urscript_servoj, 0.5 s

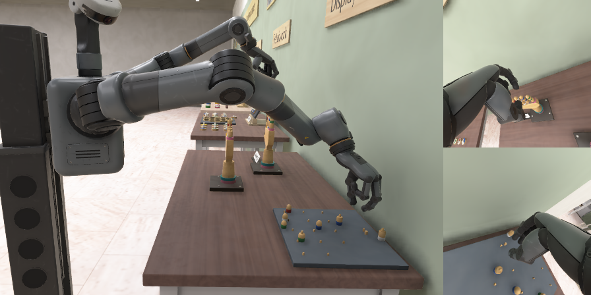R joints 99 51 -118 74 82 -72 114, 715 -334 834, -1 1 -100, 36 -93 -1, 20, tips 17 28 124, 25 65 125, 6 65 125, -13 40 66. L joints 98 65 -61 70 -98 85 -151, 658 196 1123, 0 0 -100, -100 -3 0, 14, tips 17 -25 107, 26 -68 110, 6 -44 75, -13 -40 67. Torso joints 511. Base. Camera 130 -974 1156, 29 93 -23, 96 -29 3
servoj([1.7364, 0.8883, -2.0558, 1.2914, 1.4378, -1.2624, 1.9901]) # right
rq_move(201) # right
set_thumb([0.017, 0.028, 0.124]) # right
set_index([0.025, 0.065, 0.125]) # right
set_middle([0.006, 0.065, 0.125]) # right
set_ring([-0.013, 0.040, 0.066]) # right
servoj([1.7112, 1.1349, -1.0701, 1.2195, -1.7151, 1.4750, -2.6433]) # left
rq_move(217) # left
set_thumb([0.017, -0.025, 0.107]) # left
set_index([0.026, -0.068, 0.110]) # left
set_middle([0.006, -0.044, 0.075]) # left
set_ring([-0.013, -0.040, 0.067]) # left
set_torso([0.511])
set_base([0.000, 0.000, 0.0000])

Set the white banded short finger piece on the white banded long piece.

servoj([1.6106, 0.7809, -2.0447, 0.9611, 1.4907, -1.2408, 1.9009]) # right
rq_move(200) # right
set_ring([-0.013, 0.041, 0.066]) # right
servoj([1.7133, 1.1346, -1.0694, 1.2172, -1.7142, 1.4776, -2.6449]) # left
set_index([0.026, -0.067, 0.109]) # left
set_ring([-0.013, -0.041, 0.066]) # left
set_torso([0.510])
